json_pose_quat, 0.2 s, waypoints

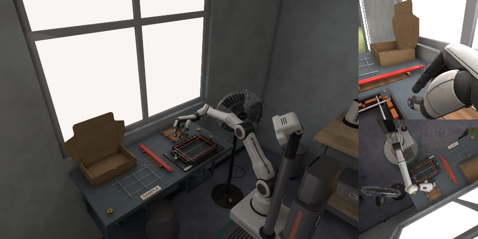R 741 128 88, -21 67 -71, 72 60 35, 0, tips 22 52 177, 23 81 178, 9 62 105, -14 57 94, -30 56 84. Base. Camera -381 1093 1101, 65 -56 -51, -66 -75 0
{"arm": {"position": [0.741, 0.128, 0.088], "rotation": [0.236, -0.337, -0.862, -0.295], "gripper": 0.000, "thumb": [0.022, 0.052, 0.177], "index": [0.023, 0.081, 0.178], "middle": [0.009, 0.062, 0.105], "ring": [-0.014, 0.057, 0.094], "little": [-0.030, 0.056, 0.084]}, "base": [0.000, 0.000, 0.000]}

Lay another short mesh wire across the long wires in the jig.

{"arm": {"position": [0.789, 0.100, 0.085], "rotation": [0.199, -0.479, -0.809, -0.275], "index": [0.022, 0.081, 0.178], "middle": [0.009, 0.062, 0.104], "ring": [-0.014, 0.057, 0.093], "little": [-0.030, 0.057, 0.083]}, "base": [0.000, 0.001, 0.000]}
